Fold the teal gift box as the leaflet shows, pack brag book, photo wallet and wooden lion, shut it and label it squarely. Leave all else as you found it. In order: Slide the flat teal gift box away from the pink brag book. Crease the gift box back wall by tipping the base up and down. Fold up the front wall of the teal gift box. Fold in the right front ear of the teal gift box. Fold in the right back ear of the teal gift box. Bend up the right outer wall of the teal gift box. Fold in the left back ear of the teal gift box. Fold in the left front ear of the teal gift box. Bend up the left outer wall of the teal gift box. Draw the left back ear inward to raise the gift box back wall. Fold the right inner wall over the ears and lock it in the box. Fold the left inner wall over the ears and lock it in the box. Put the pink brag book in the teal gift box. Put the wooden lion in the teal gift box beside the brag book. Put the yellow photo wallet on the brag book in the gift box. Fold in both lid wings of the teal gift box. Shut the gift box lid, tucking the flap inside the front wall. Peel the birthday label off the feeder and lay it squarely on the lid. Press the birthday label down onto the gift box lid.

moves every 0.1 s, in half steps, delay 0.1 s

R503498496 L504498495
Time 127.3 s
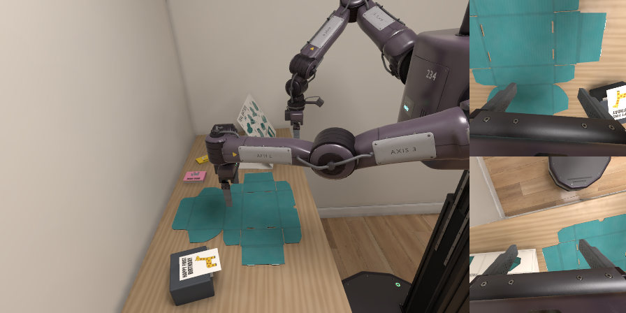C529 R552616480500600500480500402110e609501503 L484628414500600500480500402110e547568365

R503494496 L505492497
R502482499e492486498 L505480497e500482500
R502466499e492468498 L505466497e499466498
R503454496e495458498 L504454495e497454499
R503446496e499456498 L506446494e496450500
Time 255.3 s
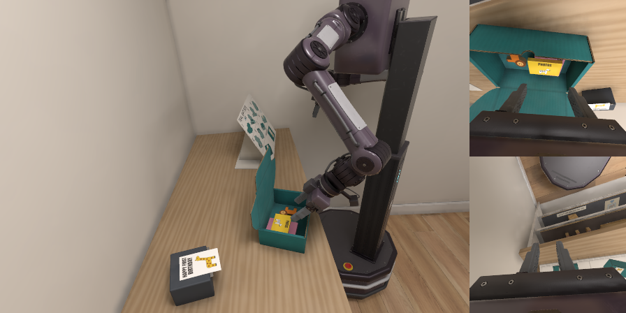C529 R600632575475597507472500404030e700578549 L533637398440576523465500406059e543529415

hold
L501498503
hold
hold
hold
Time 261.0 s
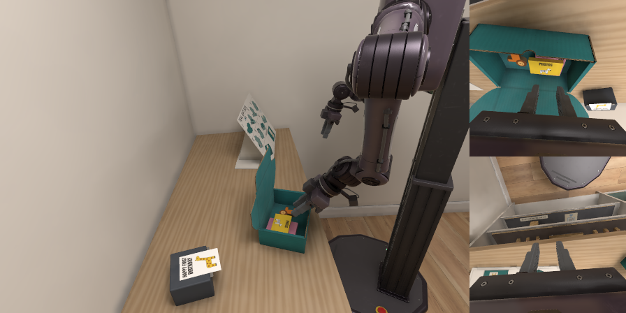C529 R592633509474597503490500400030e696578501 L533638399440576523465500406030e558522344

L491500547500504500500 B488513508
L492498548500504500500 B489513508
L492498548 B489513507
L491498548500502500500 B488513507
L491498548500504500500 B488513508
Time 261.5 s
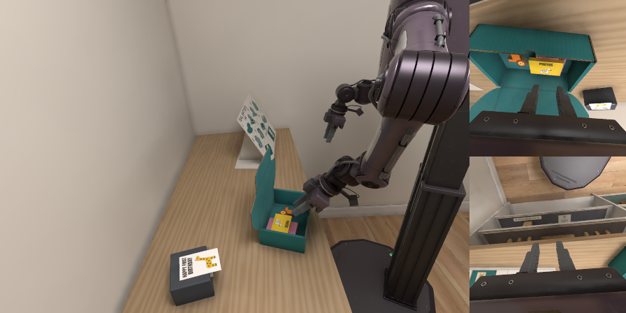C529 R592633498474597502493500400030e696578493 L532638399439576523465500406030e563528333

L492498546 B488513508
L492498546500504500500 B488513508
L491498546 B488513508
L490498547500502500500 B488512508
L491498548500504500500e493526512 B488512508
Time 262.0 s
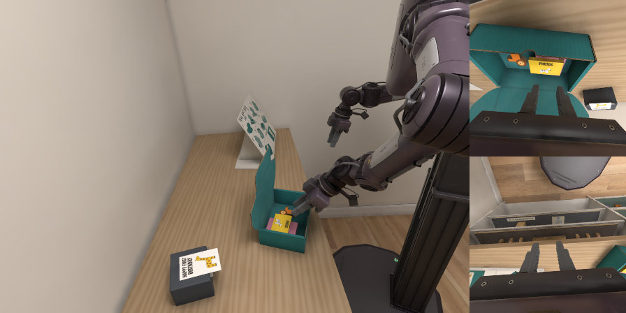C529 R592632487474597501496500400030e697578485 L533638399440576523465500406030e569536323

L492498547 B489513508
L493498545500502500500 B489513508
L493500545500504500500 B489513507
L491498547 B488512507
L492498545500502500500 B489512508
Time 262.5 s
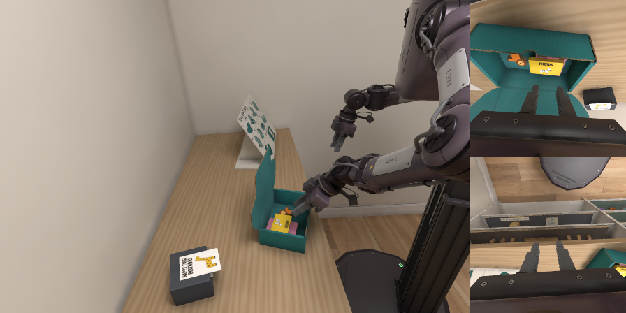C529 R593633476474597500499500400030e698578478 L532638399440576523464500407030e573544315

L492498545500504500500 B489512508
L493498543 B489512507
L492496545502502501500 B489512507
L493498543500504500500 B489512507
L494500542 B489512507
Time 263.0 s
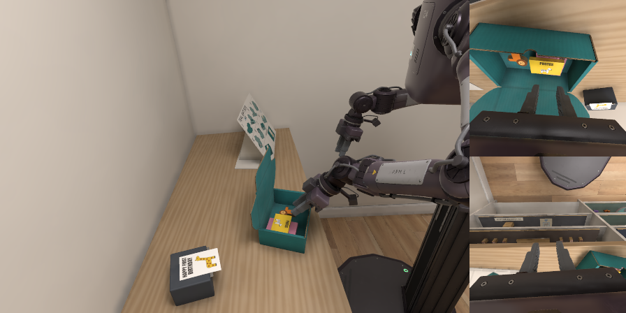C529 R594633466474597500502500400030e698578470 L533638399439576523465500406030e578552310

L493498542500502500500 B489511507
L493498542500502500500 B490511507
L493498542502504501500 B490511507
L493498542 B490511507
L492498539500502500500e489520525 B490511507
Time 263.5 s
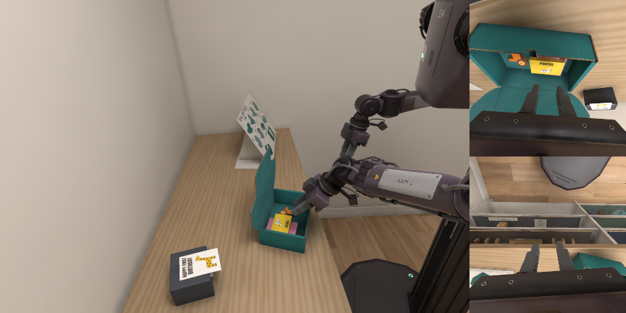C529 R595633456474597499505500400030e699578464 L533638399439576523464500407030e582559306

L493496537500502500500 B491511506
L495500536500504500500 B491510506
L495500538 B491510506
L494498538500502500500 B491510506
L494496536500502500500 B491510506
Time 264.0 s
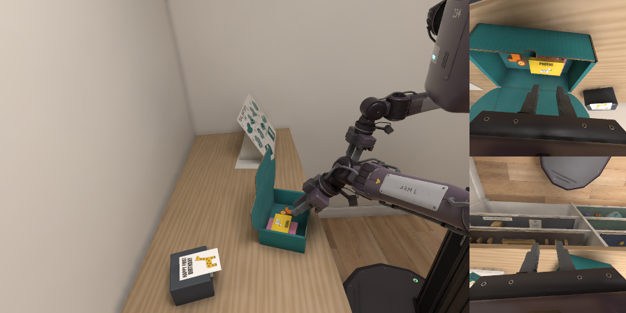C529 R596633447474597498507500400030e700578457 L533638399440576523464500407030e584565304

L494498533500502500500 B491509506
L494498533500502500500 B491509506
L495498534500502500500 B492509505
L495498531500502500500 B492509505
L496498530500502500500 B493508505
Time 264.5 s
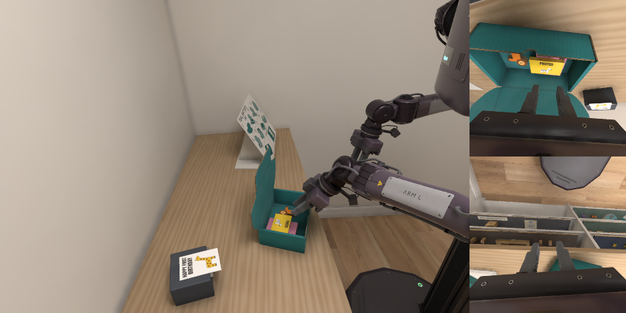C529 R598632440474597498509500400030e701578453 L533638399440576523465500406030e587569303

L495498528500502500500 B493508505
L494498528500502500500 B493508505
L496498527500502500500 B493507505
L498500524500502500500 B493507504
L497498525 B494507504
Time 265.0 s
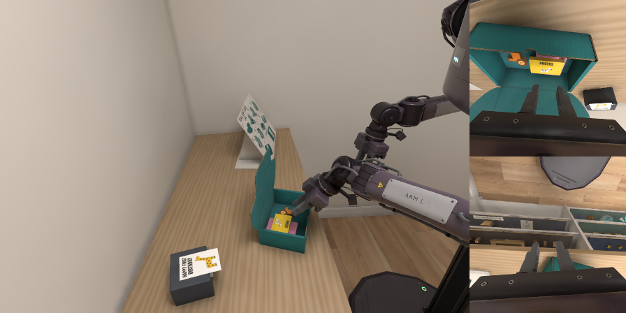C529 R599633433474597497511500401030e703578448 L533638399440577523465500406030e590573303

L498498524500502500500 B494507504
L495498521 B494506504
L495500521500502500500 B495506503
L498500521 B495505503
L500498520501502501500 B495505503
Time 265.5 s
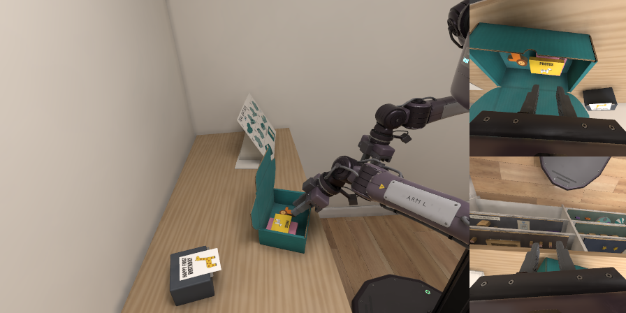C529 R600633428474597497513500401030e703578444 L533638399440577523464500407030e591575303

L500498517 B495505503
L498498516 B496505503
L497498514 B497504503
L498498513500502500500e490500512 B497504503
L498500513 B497503502
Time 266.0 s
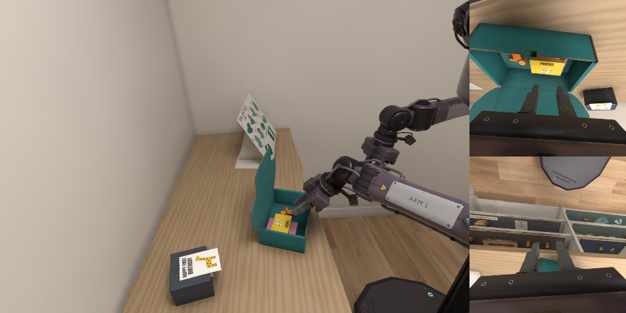C529 R601632424474597497514500401030e704578441 L533638399439576523465501406030e592575302

L500498511 B497503501
L501498510 B497503501
L500498508 B497503502
L501498507
L501498504 B499501501
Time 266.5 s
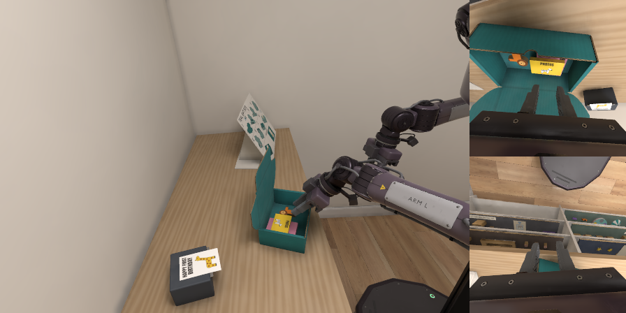C529 R602633422474597496514500401030e705578440 L533638399439576523465500406030e592576302

L501500504 B499501501
L500500503 B499501501
L501498501500502500500
hold
hold
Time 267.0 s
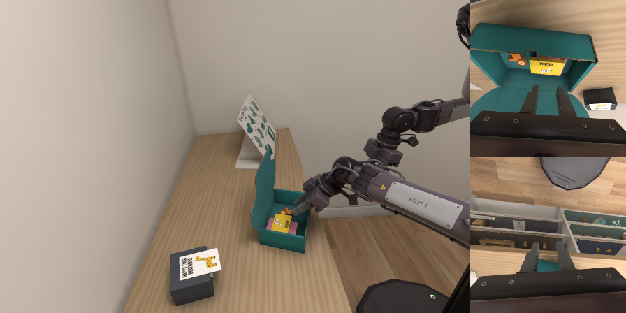C529 R602633421474597496515500401030e705578440 L533638399440576524464500407030e593576302

hold
E499500
E484500
E458500
E424500
E393500
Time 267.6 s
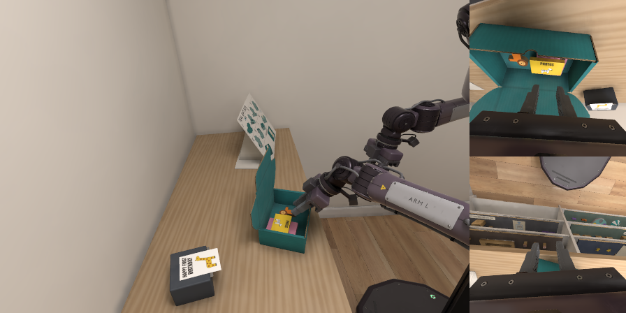C529 R602633421474597496515500401030e705578440 L533638399440576524464500407030e593576302

E370500
E359500
E361500
E375500
E400500
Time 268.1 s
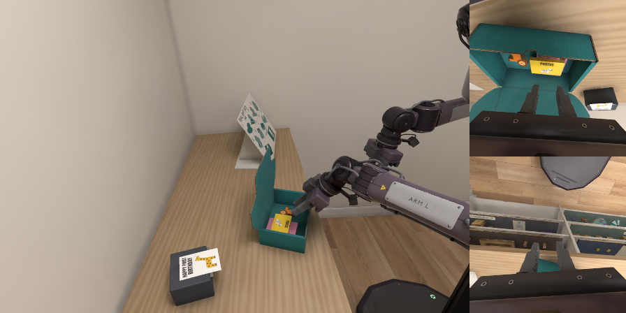C529 R602633421474597496515500401030e705578440 L533638399440576524464500407030e593576302

E434500
hold
hold
hold
hold
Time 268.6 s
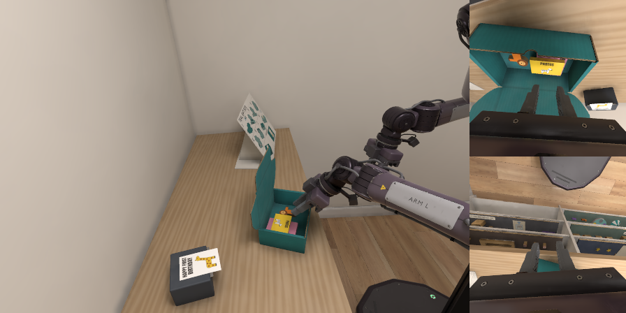C529 R602633421474597496515500401030e705578440 L533638399440576524464500407030e593576302

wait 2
R496498501501502502527 L499496498500502500526
R463494515506506513500 L485480490500510500500
R426490531513512523500 L469464480499520498500
R409488538514514529500 L461458473497524497500
R405490539515512531500 L459458474497524497500
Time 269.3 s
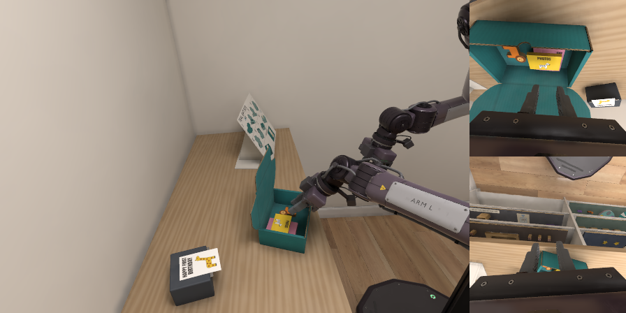C529 R591631426463593504508508401038e694581453 L528632396443577529455500411040e594575298

R406494537513508532500 L462456475499526498500
R406494537511502532500 L464454475499526498500
R408492534508496529500 L465456472499524496500
R408490534503490524500 L466460474499524496500e470476496
R410486534497482518500e476522451 L467468478498524499500
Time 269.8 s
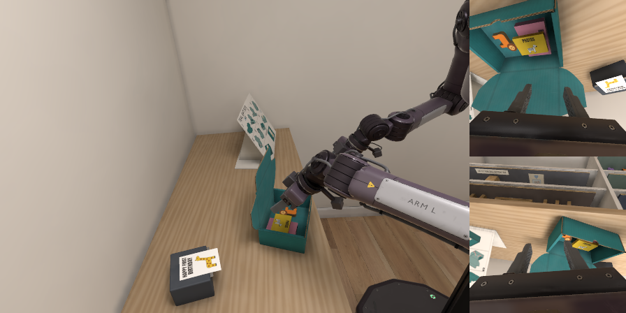C529 R564630436439578514501519402057e681584457 L517621390453579541435501424056e590571294

R416484534490476507500 L469476480498522499500
R418480534485476498500 L467486478499524496500
R416478534483476490500 L461498473497524497500
R414478533482478486500 L461516473498524499500
R414476528482480482500 L464532475499524498500
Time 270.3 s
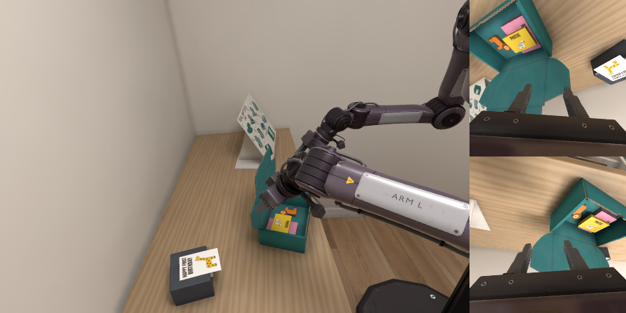C529 R539625446438578492521507403057e657589443 L507617383465580548420501441056e583565295

R446480515488486487500 L477526484499516498500
R484488502
R506496500
hold
hold
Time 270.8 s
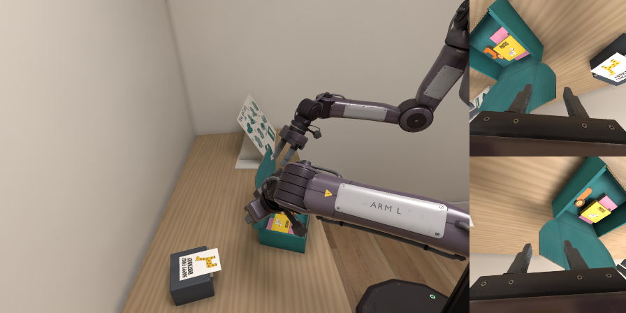C529 R529622449444581482529499404057e643586442 L502622380471581551414502449056e581564296

hold
hold
R498502501 L498502501
R500500500
L504498501
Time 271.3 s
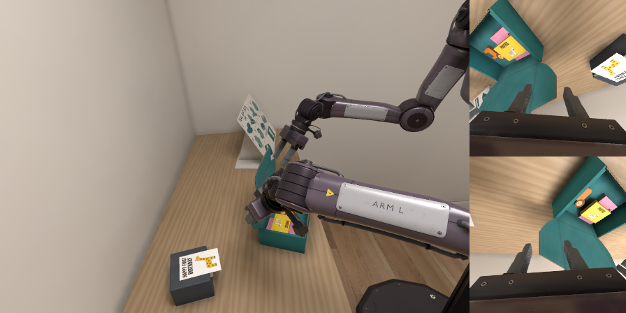C529 R528622449445581482529499404057e643586442 L502622380471581551414502448056e581564297

hold
hold
R491516496 L497516511
R477534492501498502500 L489534522501500502500
R473540493 L487540527
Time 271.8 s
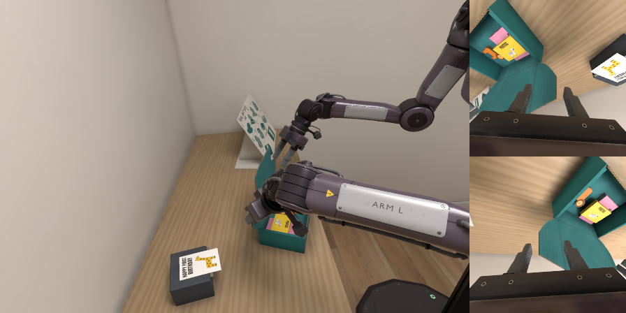C529 R527625448444581482529499404057e642585444 L502625382471581551414502449056e580565299

R477536494501500504500 L490536524501500502500
R488522495 L496520514
hold
hold
R504496499500500500485 L504498499501500502485
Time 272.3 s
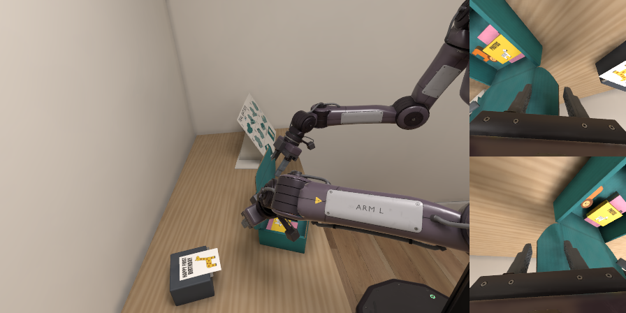C529 R522631447443580482530500404057e641585445 L499631386470580551414501449056e579566303

hold
hold
L502498501
hold
hold
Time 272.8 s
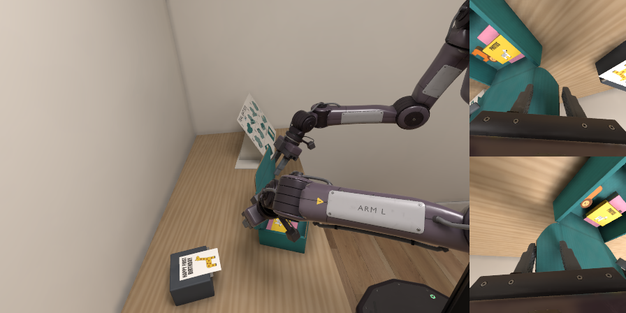C529 R522631447443580482530500404042e640585445 L499631386470580552414500449041e580566303

R504498501500502500493 L504498499500496500494
R510500499500516500500 L509498495500484500500
R516500498500528500490 L517498493500472500490
R523500493501532502490 L523498492501468502493
R523500487501532504494 L526498495501470504494
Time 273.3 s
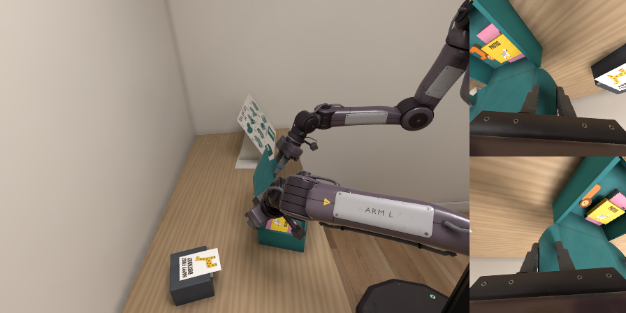C529 R524631447441580490516500401026e647587444 L501631384462580546423500437026e585569300

R525500485502530506500 L529498498502470506500
R526500480502528508490 L530500502504472507490
R522502475503526510500 L533502507504474507490
R517502472501526510491 L532502512505474509490
R515504471501526510500 L531504514507476510492
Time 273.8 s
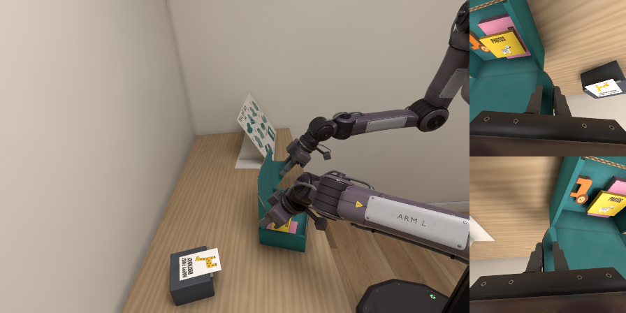C529 R530631442436576508489502401012e656588445 L508632384447577536442498418017e594574296

R513506471503526512495 L530504517507476510483
R511508472502524514491 L526506520507474510500
R507508479501520512500 L519504515507478510500
hold
R501498504499496498500 L500496500499504498500
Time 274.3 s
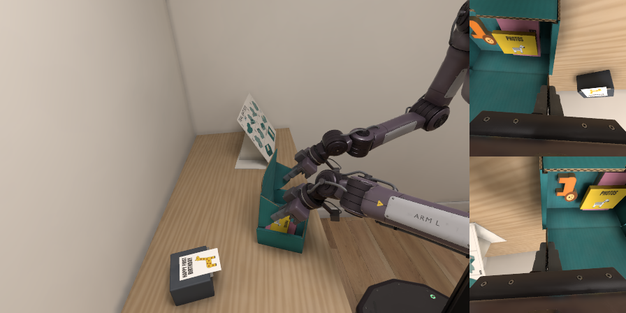C529 R532633435431569523468501405002e656588445 L515633388434569529460500408002e598576297

L498496501
hold
hold
L502498499
L502498499500498500500
R506500498499508502500 L506498500501492504500
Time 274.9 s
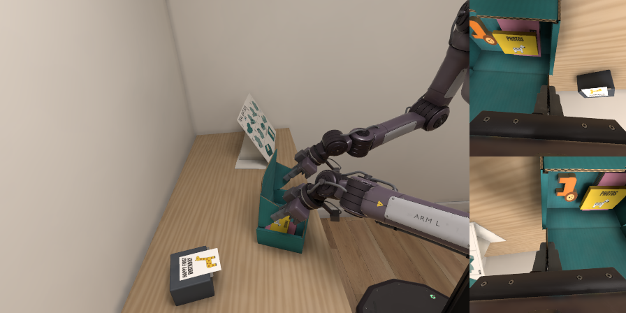C529 R532633435431570521472501404002e656588446 L514633388435570530458500409002e598576296

R509502495500514506500 L508498500502486506500
R509504493500516508500 L508498500504484507500
R509506495501514512500 L508502500506486513500
R513512496507508523500 L512510497510492522500
R517518495511504530500 L515516494513496532500
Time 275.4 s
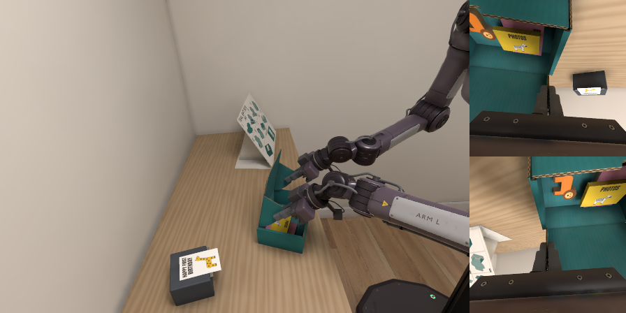C529 R534634433426561530461499408002e657589444 L517634389425561527467501406002e598577297

R519522495512504534500 L517520493514496535500
R518524497512504534500 L515518494514496535500
R516524498514500534500 L512520492512498536500
R515526500514498534500 L510520493510500537500
R513526501514498534500 L509522493510500537500
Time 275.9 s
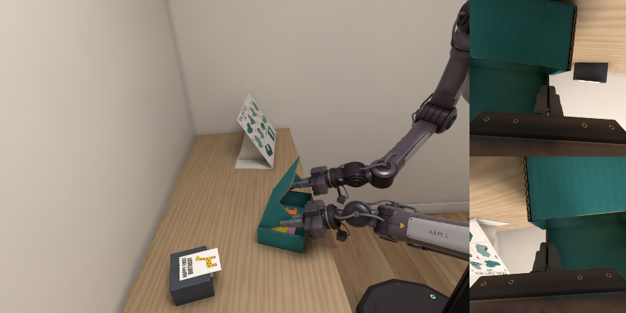C529 R537640432411528536462498407002e659589440 L520640387410529533466502406002e604582303

R513524501512500528500 L507520494509500531500
R509514502506500515500 L505510496505500517500
hold
hold
L499498498500498500514
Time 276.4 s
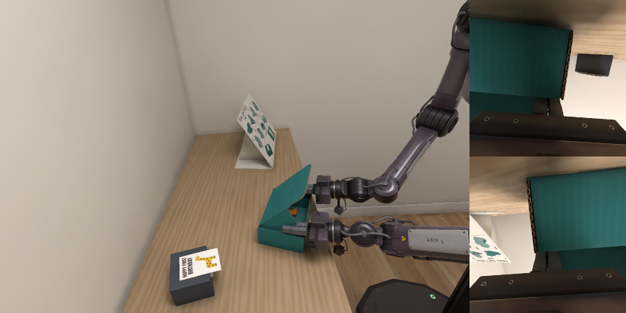C529 R538643432408513536464499407002e656589435 L521643387407514535465501406002e607585310

hold
hold
hold
hold
L503498503
L505498503
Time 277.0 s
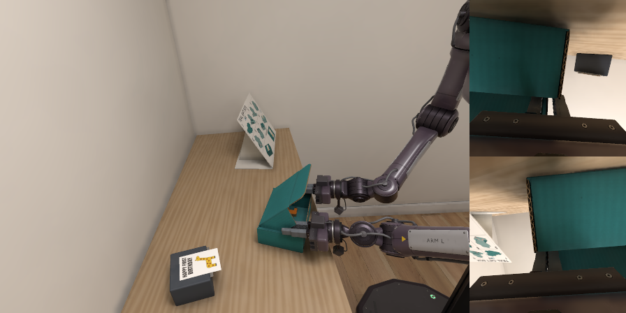C529 R538643432408513536463499407002e656589435 L521643386407514534465501406016e607585310

L532492487500502500500e504496476
L567486466498506501500e512488440
L568484454490510501500
L541482455481514499500
L515480458474518497500
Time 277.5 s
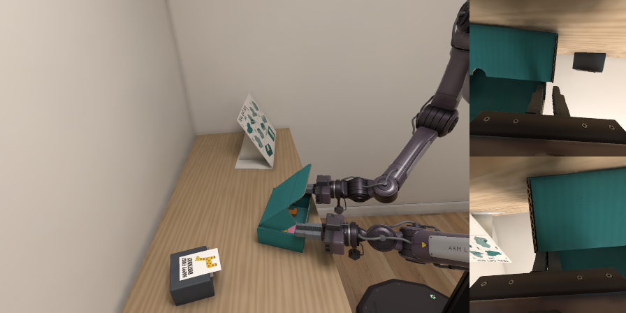C529 R539643432408514536463499407002e656589435 L533640379409516539460496408016e608580295

L501480458470520498536
L495478462468520499500
L494474471468518497500
L491468482468518497500
L487464489468520497500
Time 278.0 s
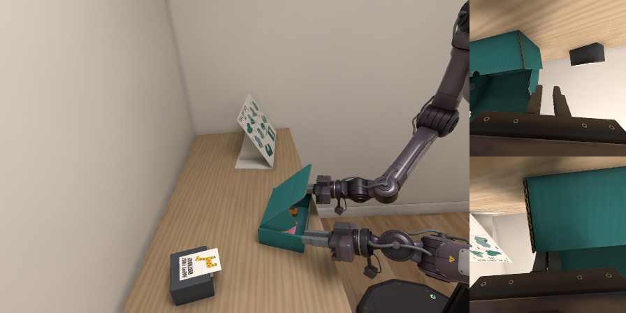C529 R539643432408514537463499407002e656589435 L532634368418532547444472422033e601565277

L484460494468520497500
L485458498470518498500
L485458500470518498500
L484458500468520497500
L484458500468520497500
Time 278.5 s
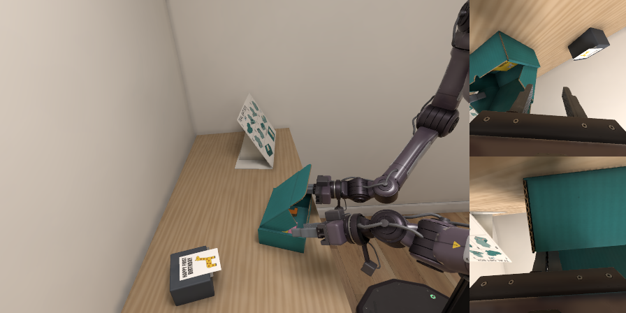C529 R539643432408513536463499407002e656589435 L527624367428548549431454444052e595550268

L484460502470518496500
L484460509470518496500
L483462515468520497500e469474509
L481466522468520497500
L480468533468518497500
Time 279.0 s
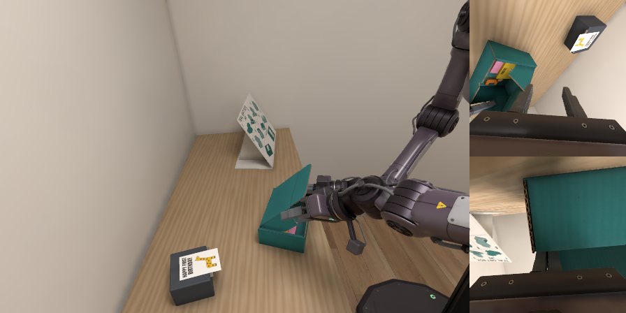C529 R539643432408513536463499407002e656589435 L522613369438565545422443474052e588542269

L479470537468518497500
L481470536468518497500
L487474541467518495500
L497482549467520495500
L518496565470518496500
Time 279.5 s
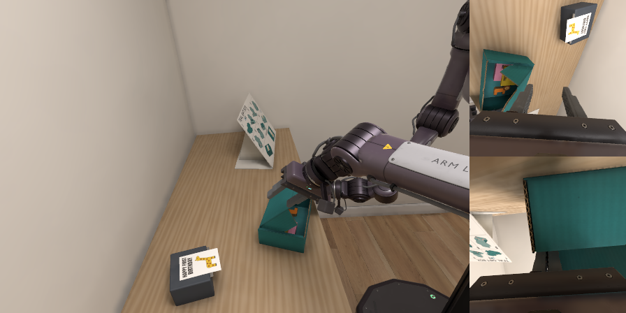C529 R539643432408513536463499407002e656589435 L516605379447578533418443505052e574544285

L542510582472516497500
L555520591472516497500e457520614
L554522589474514497500e466514622
L538514562481510499500
L520504526
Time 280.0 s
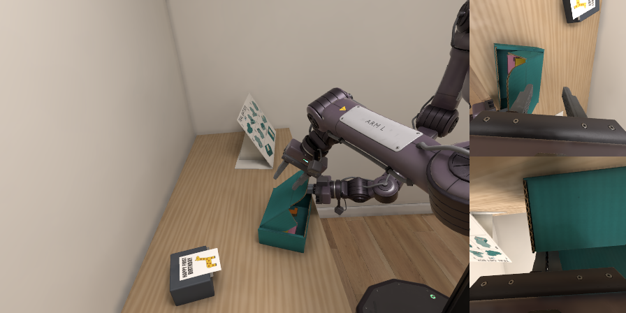C529 R539643432408513536463499407002e656590435 L527609401453586520420449531052e564549313

hold
hold
hold
hold
hold
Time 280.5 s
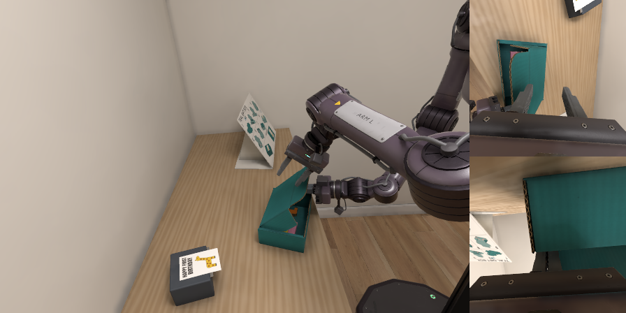C529 R539643432408513537463499407002e656590435 L528609402453586519420450533052e564549314

L504498501
hold
hold
L522504498
L539510497499498498500
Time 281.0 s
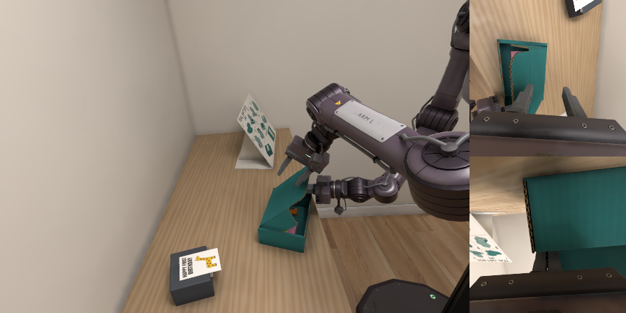C529 R539643432408513537463499407002e656590435 L529609402453586519420450533052e565549313

L541522499498498492500
L538534504495500489500
L531546508494500487500
L524552512496500487500
L511554518496500487500
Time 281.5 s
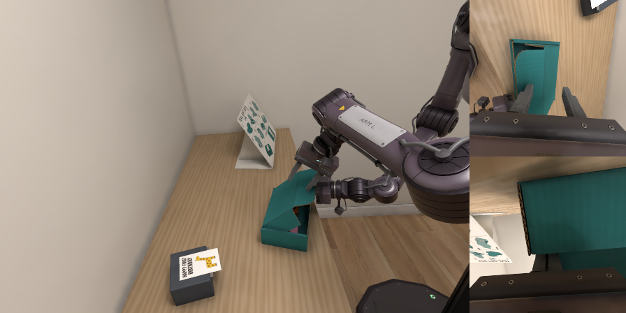C529 R539643432408513536463497407003e656590435 L537618402460590515416457534051e566553317

L502550520496500487500
L494540524499500488500
L488532524497500488494
L486526518495500481500
L487518512493500475485
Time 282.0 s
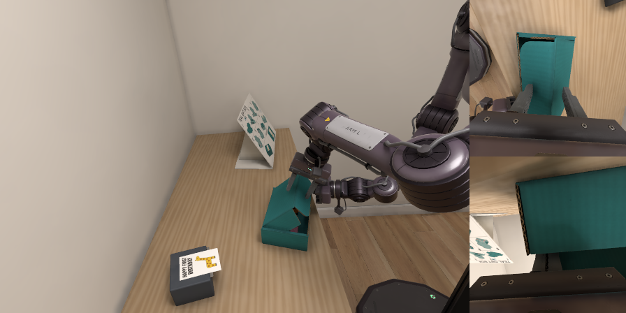C529 R539643433408514536463498407003e656590435 L536628407472595510412470536052e566554328

L490510507497500490500
R500498494500500500510 L493502506505500509500
L499502502507500510500
hold
hold
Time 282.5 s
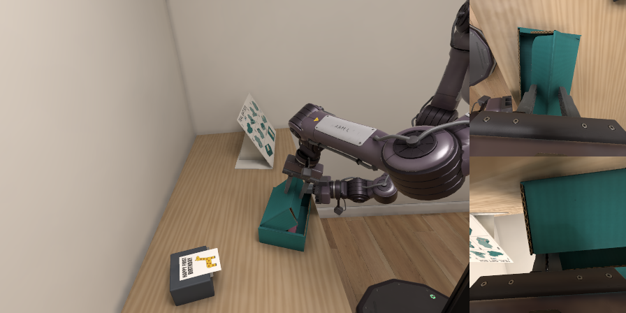C529 R539643433408514537462498408002e656590434 L534630408475596510411473536038e566554328

hold
hold
R505498496
R524496491
R543492484502500499500e528500511
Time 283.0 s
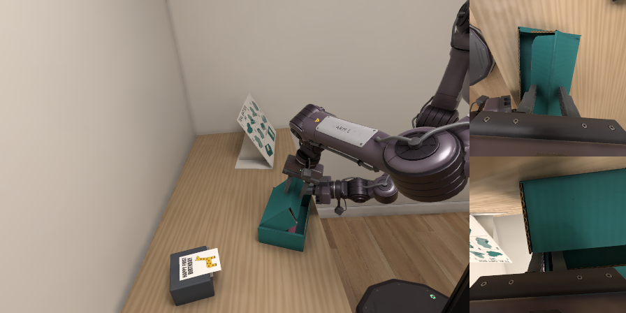C529 R539643432408514537463498407013e658590435 L533630408475596510411473536038e566554328

R553492481 L502502501
R555492480502500499500 L502504501501500504500
R554492478 L508512498506500513500
R555488480500500500518 L513520496508500523500
R551480490 L515526494510500528500
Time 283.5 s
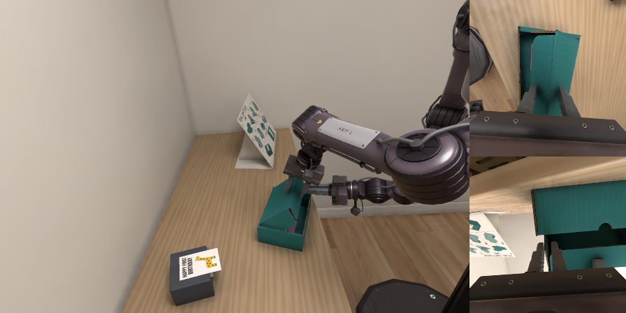C529 R554641426408514537463500407012e669590437 L534631408469594512413466535038e568556324

R547472503 L515528494512500528500
R540464518 L513528494512500528500
R537460527 L511528495512500528500
R533460528e530486546 L511528495512500528500
R532462526e524486541 L509526495510500526500
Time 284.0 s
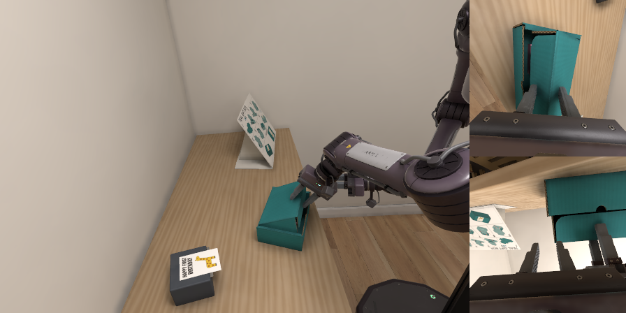C529 R565632430408515537463500407031e680587447 L538639407445581522425441530038e568555315

R519474517 L507516494507500517500
hold
L501500498
hold
hold
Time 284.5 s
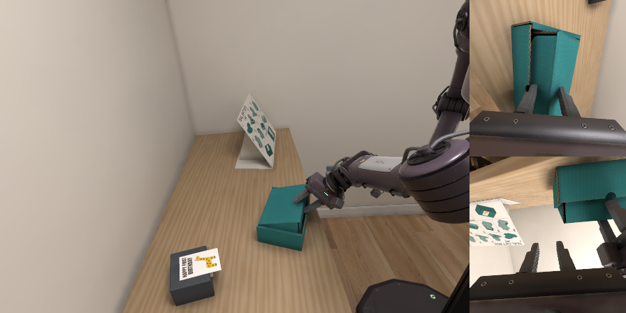C529 R568628433408514537463500407031e682586450 L539642406438574525431433527038e567553316

hold
R504498499
R505498496
hold
hold
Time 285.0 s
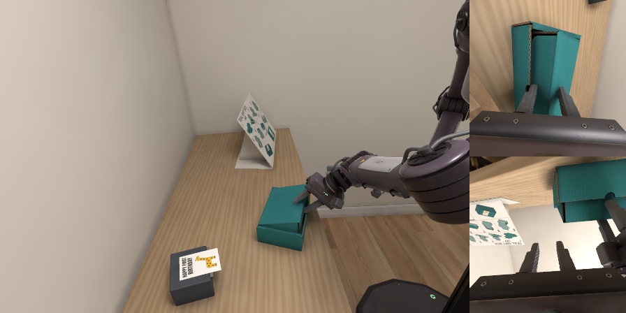C529 R569628432408514537463500407031e682586450 L539642406438574525431433527038e567553316

hold
L501502502496500493508
L499502504494498485500
L500504506493498483500
L502506506493498483522
L507510502494500485500
